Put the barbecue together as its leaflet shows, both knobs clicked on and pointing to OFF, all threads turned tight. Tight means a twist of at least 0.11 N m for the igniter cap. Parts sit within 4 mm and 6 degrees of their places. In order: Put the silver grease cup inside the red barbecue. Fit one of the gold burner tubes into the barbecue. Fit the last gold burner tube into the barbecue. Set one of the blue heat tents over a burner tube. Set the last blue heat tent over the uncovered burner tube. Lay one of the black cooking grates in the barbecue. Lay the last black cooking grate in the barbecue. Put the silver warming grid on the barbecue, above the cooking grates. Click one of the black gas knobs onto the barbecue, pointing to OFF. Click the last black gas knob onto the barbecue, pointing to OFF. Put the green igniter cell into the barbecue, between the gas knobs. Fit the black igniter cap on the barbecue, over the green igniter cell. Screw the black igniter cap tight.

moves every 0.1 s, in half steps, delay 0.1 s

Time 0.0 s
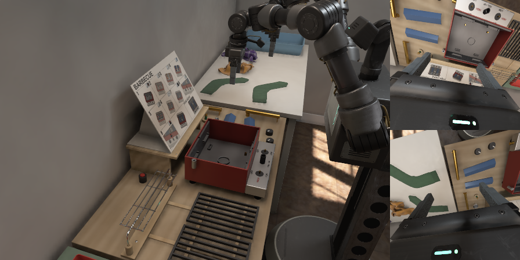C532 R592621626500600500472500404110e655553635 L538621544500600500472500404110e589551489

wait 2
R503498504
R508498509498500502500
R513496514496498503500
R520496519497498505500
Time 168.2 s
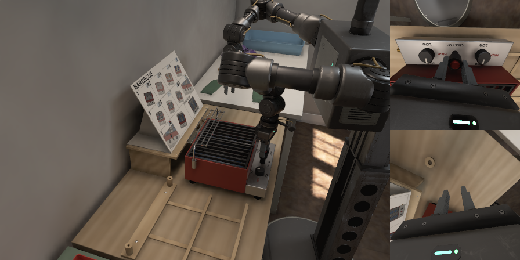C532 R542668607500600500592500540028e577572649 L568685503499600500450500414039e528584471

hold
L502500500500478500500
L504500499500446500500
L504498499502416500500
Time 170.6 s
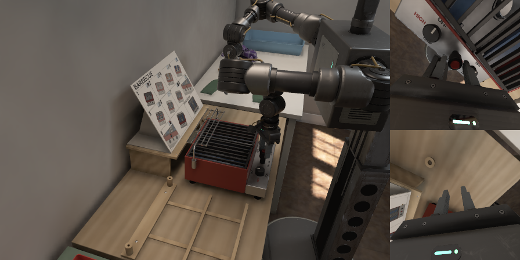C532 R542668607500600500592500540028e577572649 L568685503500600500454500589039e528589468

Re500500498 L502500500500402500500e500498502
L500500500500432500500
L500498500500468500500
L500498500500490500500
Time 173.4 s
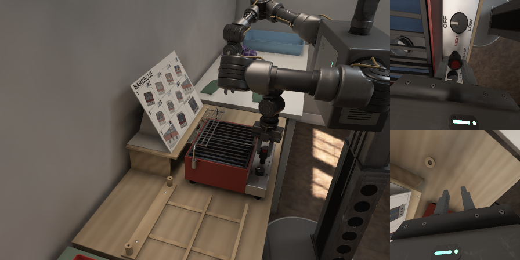C532 R542668607500600500592500540028e577572649 L568685503500600500579500439031e528586469

L502500502500622500500
L504500501500620500500
L504500499500620500500e501492504
L504500499500612500500
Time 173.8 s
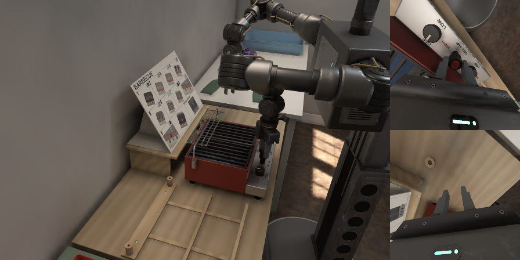C532 R542668607500600500592500540028e577572649 L568685503500600500508500400031e528585470

L504500499500598500500
L504500499500568500500
L504500499500534500500
hold
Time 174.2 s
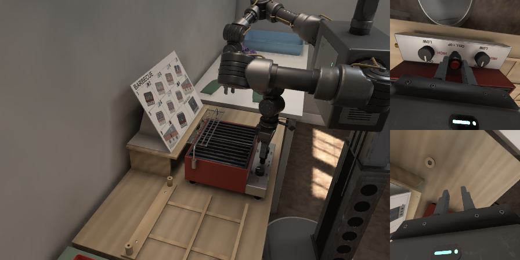C532 R542668607500600500592500540028e577572649 L568685503500600500452500413031e528585471

hold
L502500500500500500500
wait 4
L500500500500500500500
hold
hold
hold
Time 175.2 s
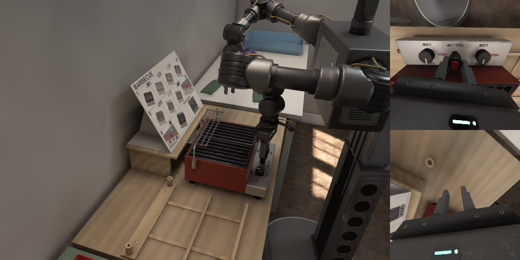C532 R542668607500600500592500540028e577572649 L568685503500600500449499414031e528585470

L500500500500500500510
L500500500500500500508
hold
hold
L502500500500488500500
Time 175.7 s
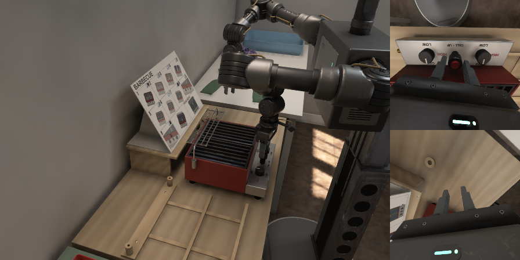C532 R542668607500600500592500540028e577572649 L568685503500600500449499414039e528585470

L502500500502460500500
L504500499502430500500
L502500498500406500500
L500500498500392500500
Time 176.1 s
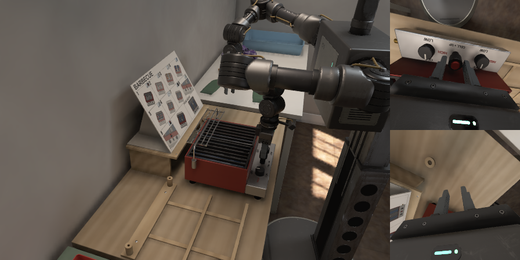C532 R542668607500600500592500540028e577572649 L569685503500600500480500402039e528586470

Re500502500 L500500500500386500500e500500500
L500500500500386500500
L500500500500386500500
L500500500500386500500
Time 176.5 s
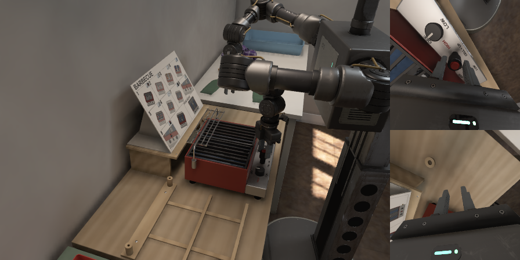C532 R542668607500600500592500540028e577572649 L569685503500600500555500416039e528586469

L500500500500384500500e498502500
L500500500500384500500
L500500500500384500500
L502500500500384500500
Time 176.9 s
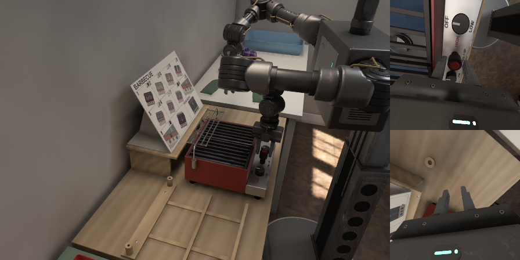C532 R542668607500600500592500540028e577572649 L568685503500600500598500481039e528587469

L502498500500384500500e500498502
L500500500500386500500
L500500500500384500500
L500500500500384500500
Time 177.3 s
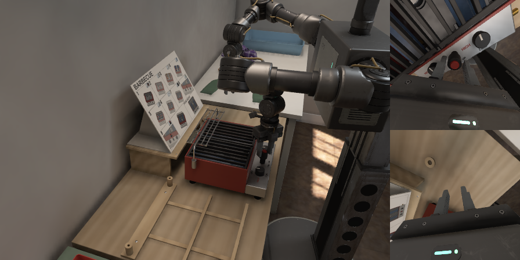C532 R542668607500600500592500540028e577572649 L569685503500600500582500557039e528588469

L500500498500384500500
L500500498500384500500e502498502
L500500500500384500500
L500498500500384500500
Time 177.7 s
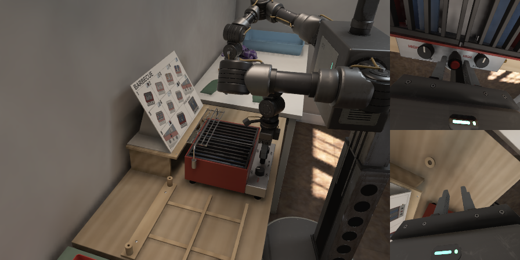C532 R542668607500600500592500540028e577572649 L568685503500600500515500599039e528588468

L500500500500386500500
L500500500498384500500
L500500500500386500500
L502500500500388500500e500500502
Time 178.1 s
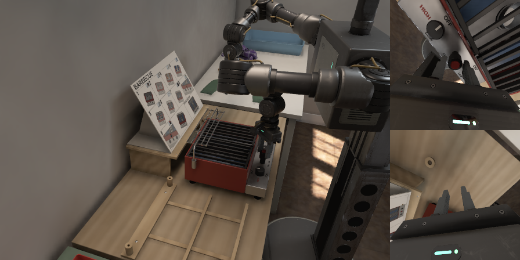C532 R542668607500600500592500540028e577572649 L568685503500600500440500580039e528589468

L502500500500400500500
L500500500500422500500
L500500500500456500500
hold
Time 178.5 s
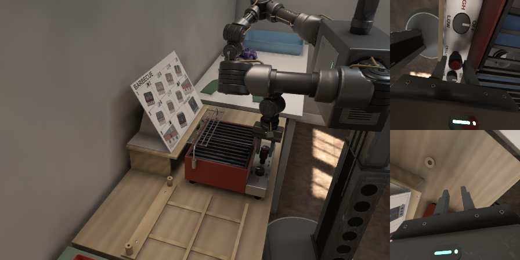C532 R542668607500600500592500540028e577572649 L569685503500600500405500530039e528590468

hold
L502500500500500500486
hold
hold
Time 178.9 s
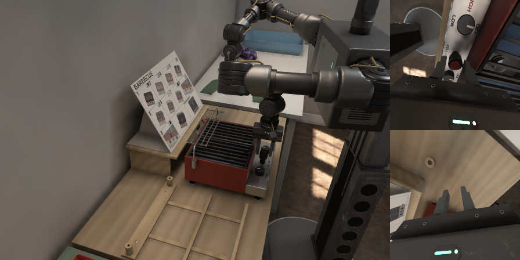C532 R542668607500600500592500540028e577572649 L568685503499600500404499526031e528590468

hold
L502500500500510500500
L502500500500540498492
L502500500500572498500
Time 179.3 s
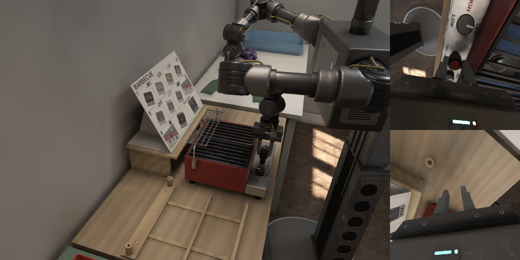C532 R542668607500600500592500540028e577572649 L568685503499600500405499531031e528590468

L502500500500598500500
Re500502500 L502500500500612500500e501492504
L502500500500618500500
L502500500500620500500
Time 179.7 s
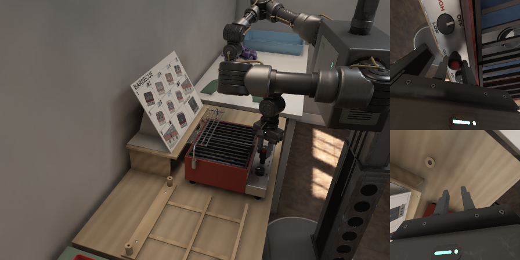C532 R542668607500600500592500540028e577572649 L568685503500600500446500584031e528589468

L502500500500622500500
L502500500500620500500
Re500502500 L502500500500620500500e501492506
L502500500498622500500
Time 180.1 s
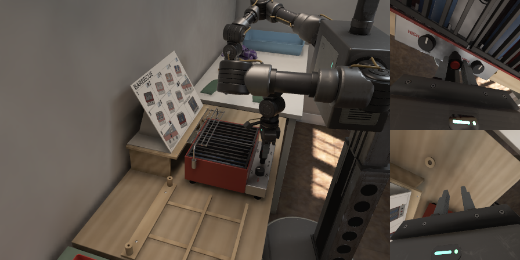C532 R542668607500600500592500540028e577572649 L568685503500600500526500597031e528588468

L502500500500622500500
L502500500500620500500
L502500500500620500500
Re500498500 L502500500500620500500e501494508
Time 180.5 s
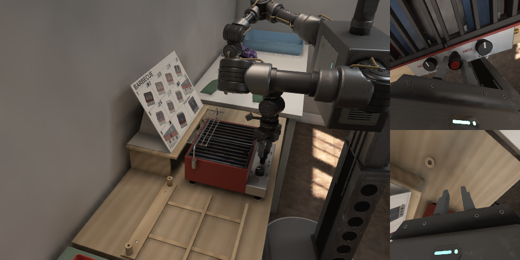C532 R542668607500600500592500540028e577573649 L568686503500600500589500545031e528588468

L502500502500622502500
L502500502500622502500
L502500502500620500500
L502500502500620500500
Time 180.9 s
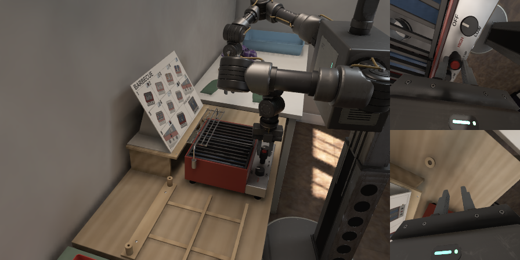C532 R542668607500600500592500540028e577572649 L568686503500600500594500465031e528587469

L502500502500620500500e501494506
L502500502500622500500
L502500502502622500500
L504500499502618500500
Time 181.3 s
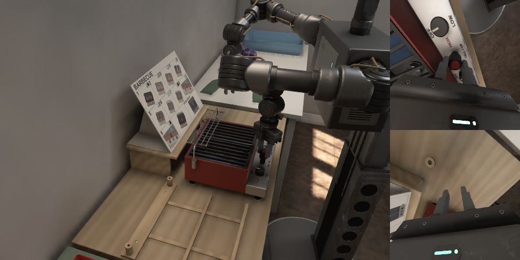C532 R542668607500600500592500540028e577572649 L568686503500600500537500407031e528586470

Re500502500 L504500499500604500500e501494504
L504500499500582500500
L504500499502548500500
hold
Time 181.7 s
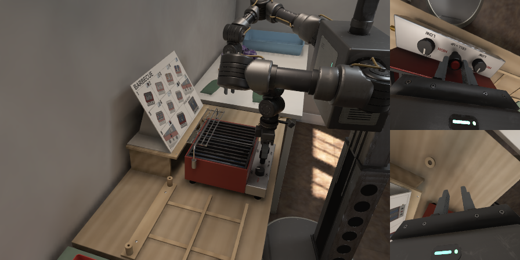C532 R542668607500600500592500540028e577573649 L569686503500600500474500403032e528586470

hold
hold
L498500500500502500510
L498500500500502500508
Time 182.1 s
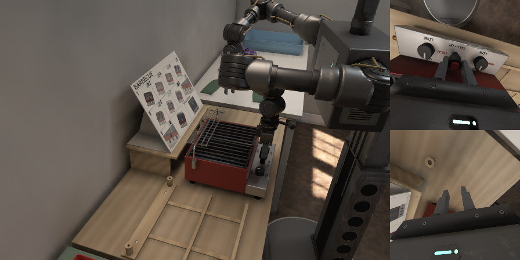C532 R542668607500600500592500540028e577573649 L569686503500600500470500404031e528586470

hold
hold
hold
L502484500
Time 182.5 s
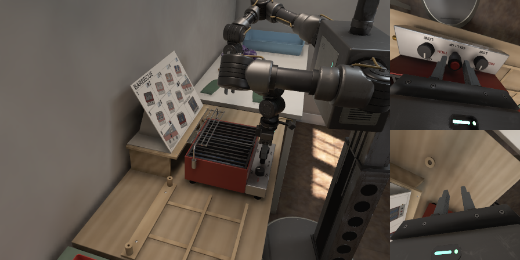C532 R542668607500600500592500540028e577573649 L568686503500600500470500405039e528586470

L502464500500500500531
L496442489500494500500
L487430474498486500500
L471434444498468500500
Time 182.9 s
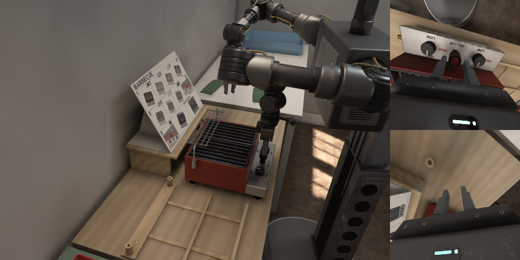C532 R542668608500600500592500540028e577573649 L568678502500600500472500404050e528576467

L455450413500450500500e490442380
L445462390500436500500e494452349
L439466381500432500500e508458334
L440466383500432500500e524464331
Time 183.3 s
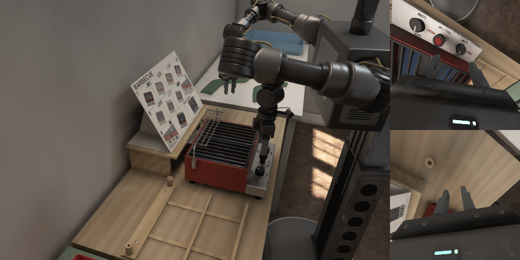C532 R542668608500600500592500540028e577573649 L559667484500600500508500400070e527566439

L442466385500432500500e540468332
L445468392500436500500e551474346
L448470398498440500500e556478364
L459478420498454500500e547486404
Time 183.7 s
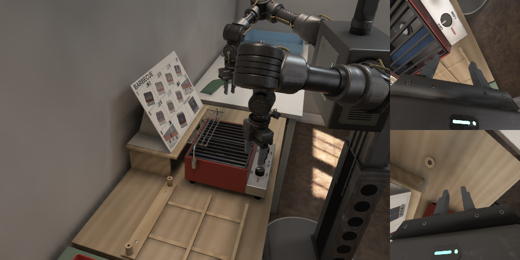C532 R542668607500600500592500540028e577573649 L547661462500600500551500414070e537560407

L472484446500470500500
L485492472500484500500
hold
hold
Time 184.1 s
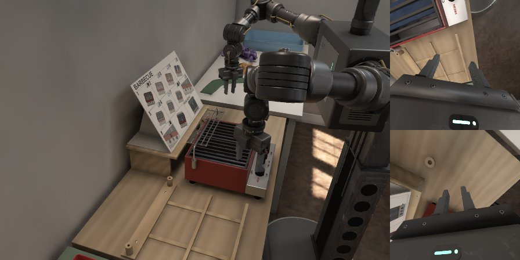C532 R542668607500600500592500540028e577573649 L542658452500600501567500426070e542559398

hold
hold
hold
hold
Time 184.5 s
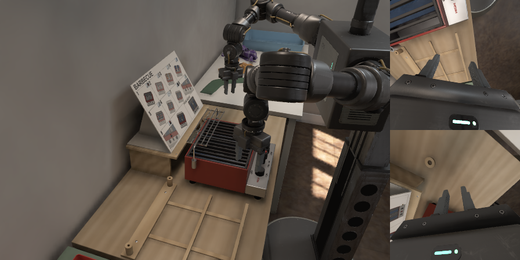C532 R542668607500600500592500540028e577573649 L542658452500600500567500426070e542559399

hold
hold
hold
hold
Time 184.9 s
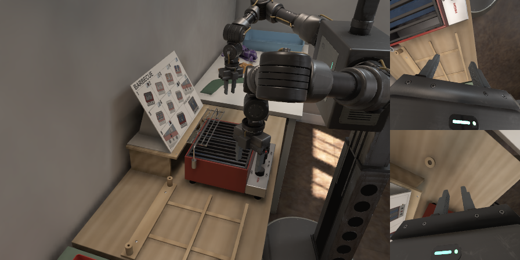C532 R542668607500600500592500540028e577573649 L542658452500600500567500426070e542559399

hold
hold
hold
hold
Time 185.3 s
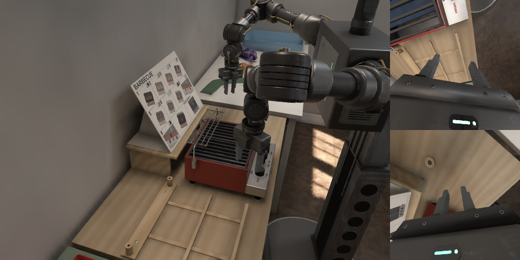C532 R542668607500600500592500540028e577573649 L542658452500600500567500426070e542559399

done
